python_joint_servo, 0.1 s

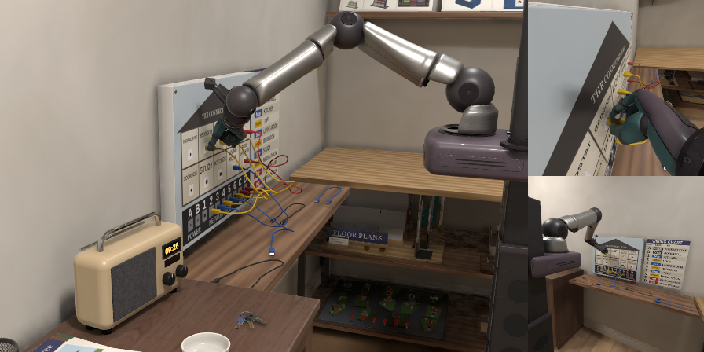R joints 2 66 44 71 79 -82 -7, 727 82 309, 65 -8 -76, -6 -100 5, 0, tips 12 38 123, 22 62 126, 7 45 63, -10 43 56, -22 42 51. Torso joints 866. Base. Camera 57 1600 624, 31 -92 -24, -95 -32 1
arm.servo_j([0.039, 1.152, 0.770, 1.247, 1.376, -1.424, -0.123])
arm.gripper.move(0.000)
arm.move_thumb(0.012, 0.038, 0.123)
arm.move_index(0.022, 0.062, 0.126)
arm.move_middle(0.007, 0.045, 0.063)
arm.move_ring(-0.010, 0.043, 0.056)
arm.move_little(-0.022, 0.042, 0.051)
torso.move(0.866)
base.move(0.000, 0.000, 0.000)

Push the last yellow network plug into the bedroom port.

arm.servo_j([0.039, 1.150, 0.771, 1.254, 1.373, -1.419, -0.121])
arm.gripper.move(0.005)
arm.move_thumb(0.012, 0.034, 0.123)
arm.move_index(0.015, 0.067, 0.126)
arm.move_little(-0.021, 0.042, 0.051)
